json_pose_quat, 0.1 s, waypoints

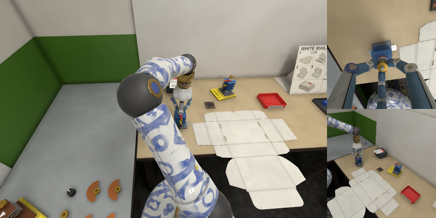R 502 -86 127, 0 1 -100, -79 -61 0, 25, tips 0 -20 147, 19 12 147, -17 11 146. Base. Head -15 47. Camera 17 131 691, 66 -17 -73, -26 -97 0
{"arm": {"position": [0.502, -0.086, 0.127], "rotation": [0.003, -0.899, 0.439, 0.004], "gripper": 0.025, "thumb": [0.000, -0.020, 0.147], "index": [0.019, 0.012, 0.147], "middle": [-0.017, 0.011, 0.146]}, "base": [0.000, 0.000, 0.000], "head": [-0.258, 0.822]}

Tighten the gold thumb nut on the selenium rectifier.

{"arm": {"position": [0.502, -0.086, 0.128], "rotation": [0.003, -0.976, 0.217, 0.001], "gripper": 0.034, "thumb": [0.000, -0.025, 0.146], "index": [0.023, 0.013, 0.146], "middle": [-0.020, 0.012, 0.146]}}
